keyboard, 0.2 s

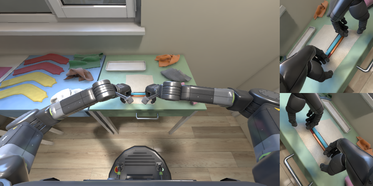R 62 502 311, 0 100 -1, -42 0 91, 29, tips 15 24 125, 21 68 125, 4 69 125, -12 69 121, -27 72 109. L -81 502 314, 0 100 0, -42 0 -91, 29, tips 15 -24 125, 21 -68 126, 4 -68 126, -13 -69 121, -28 -71 109. Base. Head 0 48. Camera 1290, 0 82 58, 100 0 0

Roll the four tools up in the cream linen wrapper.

R> f2 x16 thumb 0 6 -1 index 0 -4 -1 middle 0 -2 -1 L> d1 f2 x13 thumb 1 -5 -1 index 0 2 -1 middle 0 2 -1
